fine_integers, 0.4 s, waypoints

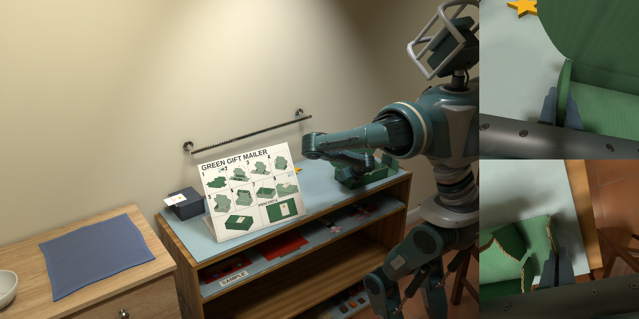R 413 -185 807, -1 4 -100, -7 -100 -4, 3. L 446 80 792, 72 -4 -69, -6 -100 0, 9. Base. Camera -778 1233 1765, 79 -42 -46, -50 -86 -7
41294,-18453,80681,-31019,1021,112,261,44638,8015,79205,28714,-919,12185,908,0,0,0

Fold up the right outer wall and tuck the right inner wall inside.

41411,-18063,81281,-31045,890,116,6,44719,7854,78496,28599,-861,12282,0,-1,10,5
